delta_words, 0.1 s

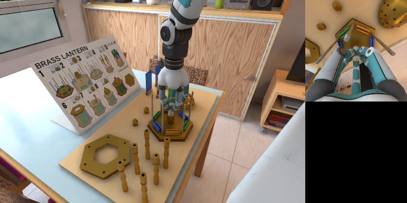R 63 371 503, 0 100 0, 84 0 -54, 17, tips 0 -14 147, 14 -4 147, 10 14 147, -11 15 147, -15 -5 147. Camera 488, -1 58 82, 100 1 0

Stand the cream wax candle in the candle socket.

R left 1 down 2 near 1 tipaway 0 close 15t499509496i487504493m492490494r510488492l512504494
